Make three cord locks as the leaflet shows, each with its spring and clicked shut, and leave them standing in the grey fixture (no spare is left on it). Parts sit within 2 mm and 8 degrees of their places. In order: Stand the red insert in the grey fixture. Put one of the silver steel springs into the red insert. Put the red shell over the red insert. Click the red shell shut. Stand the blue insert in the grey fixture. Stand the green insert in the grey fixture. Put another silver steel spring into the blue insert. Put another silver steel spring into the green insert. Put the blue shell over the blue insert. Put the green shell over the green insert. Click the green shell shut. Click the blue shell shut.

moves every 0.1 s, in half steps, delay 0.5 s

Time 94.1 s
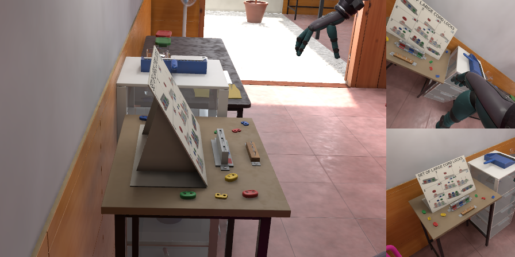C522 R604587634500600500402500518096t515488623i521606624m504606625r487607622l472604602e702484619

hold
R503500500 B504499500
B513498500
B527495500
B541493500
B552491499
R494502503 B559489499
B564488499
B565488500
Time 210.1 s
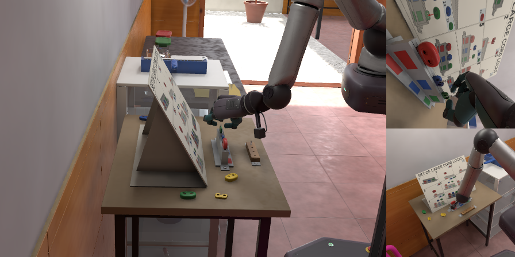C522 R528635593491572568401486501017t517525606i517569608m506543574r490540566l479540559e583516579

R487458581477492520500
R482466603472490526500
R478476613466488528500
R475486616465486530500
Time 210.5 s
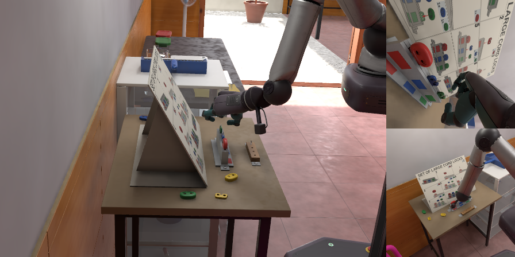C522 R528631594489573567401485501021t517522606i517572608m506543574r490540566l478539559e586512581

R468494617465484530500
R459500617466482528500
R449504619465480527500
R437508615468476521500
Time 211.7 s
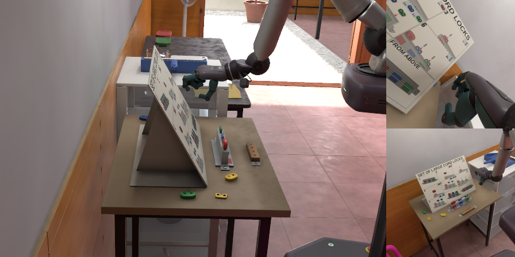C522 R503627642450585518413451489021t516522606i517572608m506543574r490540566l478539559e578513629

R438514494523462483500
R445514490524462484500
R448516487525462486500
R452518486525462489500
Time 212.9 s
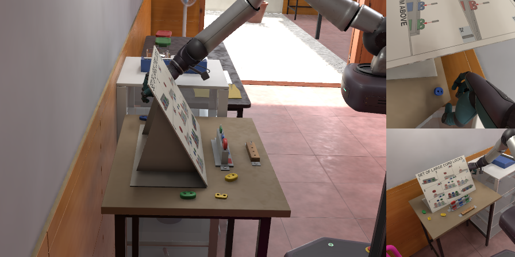C522 R471638642464591519433489427021t516522606i517572608m506543574r490540566l478539559e568533635

R497516497504494501500
R501508501501498501500
hold
hold
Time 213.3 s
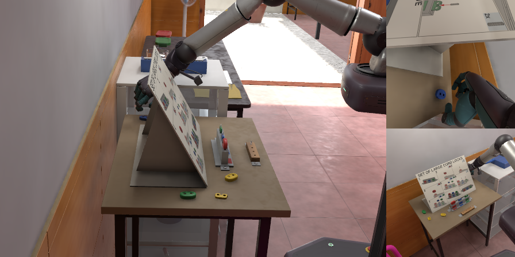C522 R466643640463590524445499417021t516522606i517572608m506543574r490540566l478539559e564540630

hold
R503508500500504500500
R506518500500506500500
R506526500500506500500
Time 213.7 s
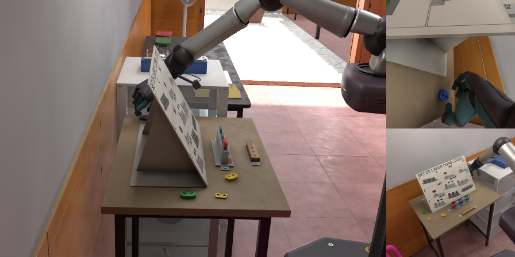C522 R466645639462589524447500415021t516522606i517572608m506543574r490540566l478539559e563542630

R504526499499504501500
R503520500
R503514500
hold
hold
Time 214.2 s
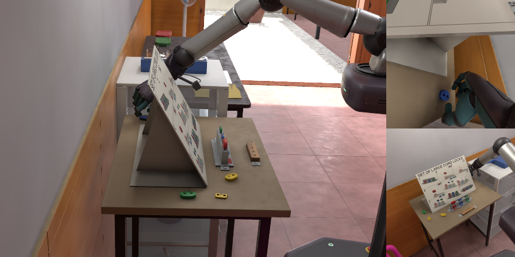C522 R466647639462589525445500416021t516522606i517572608m506543574r490540566l478539559e563543630

hold
Rt501505500i501495500
hold
hold
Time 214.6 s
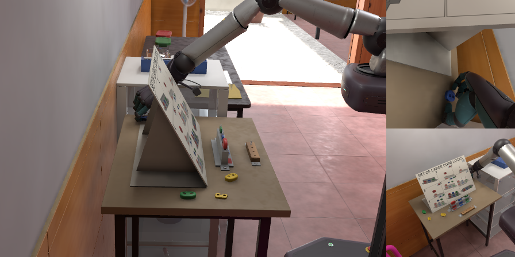C522 R466650639462589525444500417021t516522606i517572607m506543574r490540566l478539559e562545631

Ri500496501
Rt500501500i500496501
Rt500502500i500495500
Rt500500499i500499499
Rt500502498i500497498m500500497r500501498l501501498
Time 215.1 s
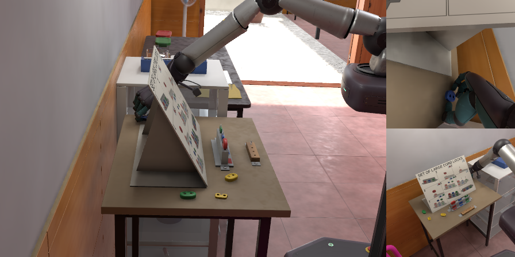C522 R466651639462589525444499417015t517526606i517568607m506543574r490540566l478539559e562545631

Rt500504498i501495498r500500497
Rm500500497r500500497l501501497
Rt501505499i501494499m500500497r500500497
Rm500500497r500500497l500500498
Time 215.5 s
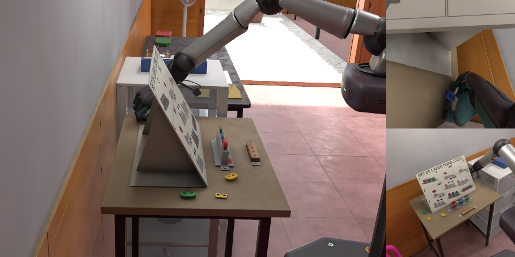C522 R466650639462589525444499417013t517527607i517566608m506543574r490540566l478539559e562545631

Ri501494498m500500497r500500497l500500498
R501502501t500505499i501493498m500500497r500500497l500500498
Rm500500497r500501497l500501498
hold
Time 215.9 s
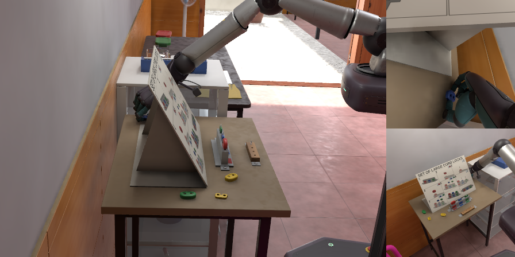C522 R466651639462589525444499417012t517528605i518565607m506543571r490540563l479540557e562545631

R501500501m500500497r500501498l500501498
R503496503
R503492503
R501486501m500501499r500501499l500501499
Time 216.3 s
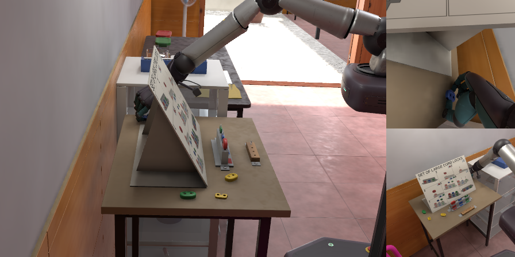C522 R466651639462589525444499417011t518529606i518565607m506544566r490541559l478541553e562545631

R503484500t500503499i501495498
Rt499501500i500497499m500501501l501500500
R503492500m500500502r500500501l501499501
Rt499501499m500500503r500500502l501499502
Ri501496498
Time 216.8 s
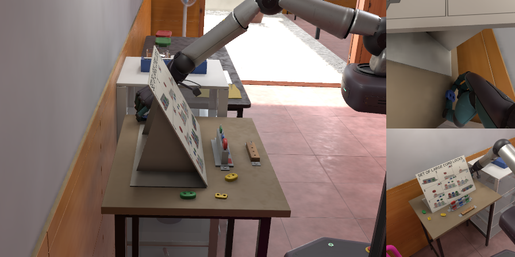C522 R466650640462589525444500417011t518529606i518565608m506544563r490541557l478541552e562545631

hold
hold
R510484504497506503500
R520470511494512506500
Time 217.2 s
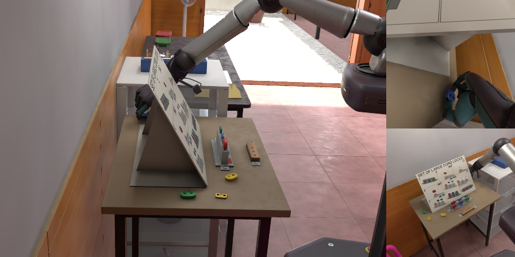C522 R467649639462589525444500417012t517528607i517565608m506544564r490542557l479541552e563544630

R534458520489522509500
R545456525484528513500e541438561
R554458528480532514500e551440579
R561462527479534516500e554446582
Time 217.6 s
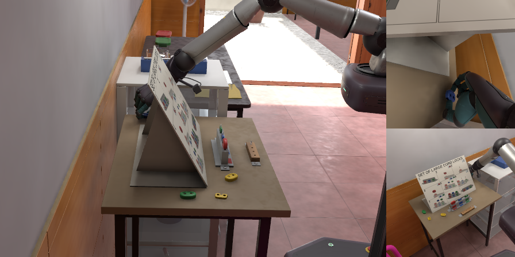C522 R466648639462589525444500417012t517529606i518565608m506545566r490542559l479541553e563543630

R565466522477536517500m500499501r500500501e550450561
R567472518479536518500e538454530
R568476514480538520500t500502499i501495498r499500500e525458503
R568478514482538518500t500503499m500501498r499500499l500500499
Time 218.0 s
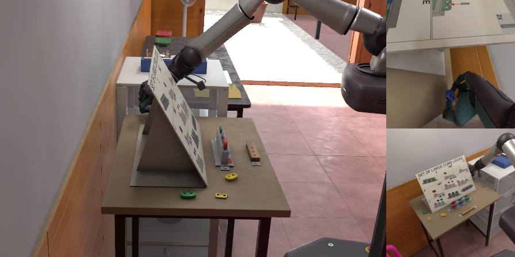C522 R471642642460589524435491425012t517529606i518565608m506545566r490542559l479541553e569533639

R574480511483540520500i501494497r500501498
R578482507484542518500t500504499i501493497m500501497r500501498l500501498
R585486500486542517500t500505499r500501498
R592490493489544514500
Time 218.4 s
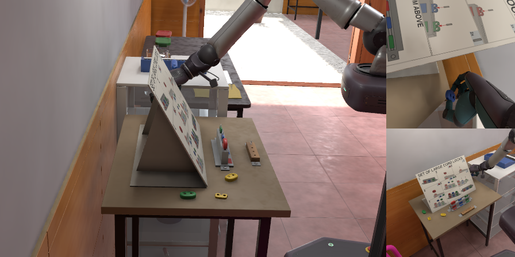C522 R481637646456587521423476441011t517529606i518565608m506544567r490542559l479541553e576525646

R599498480492546509500t500505498m500500499
R605504469496546501500
R603514456500544489500
R597520447504540479500
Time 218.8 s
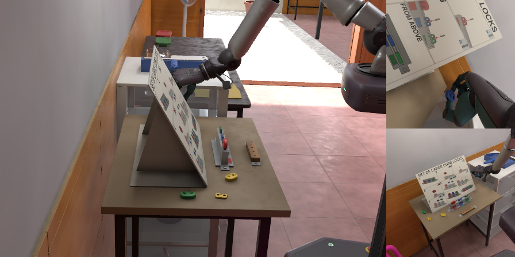C522 R493634647452585523416462462012t517529606i518565608m506545564r490543557l478542552e578519642

R586526442507534467500
R573532440507528462500
R562538440508522458500
R554542443507518456500
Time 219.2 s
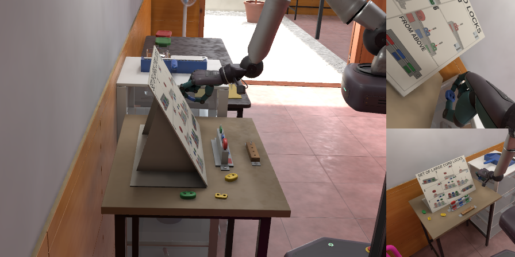C522 R508633644455584530411457486011t517529606i518565608m506545563r490543556l478542551e578515633

R544546445507514459500
R534546452506512463500
R524544465504508473500
R516540479501504482500
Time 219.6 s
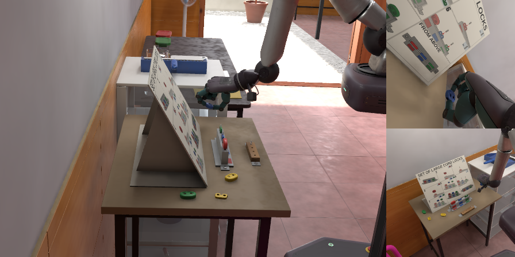C522 R523638636476588540404473502011t517529606i518565608m506545563r490543556l478542551e578512618

R510528490t500504499i501494497
R504518496t500502499i500496498
Rt500501500i500499500
Rt500499500i500501500
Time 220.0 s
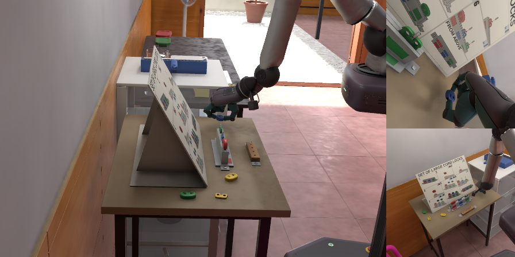C522 R531646628499589545401494510011t517529606i518565608m506545563r490543556l478542551e576514605

Rt499497500i500503500
Rt499495500i500505500
Rt499493501i499507500m500499505r500499502l501498502
Rt500495500i499507500m500499506r500498506l500499502
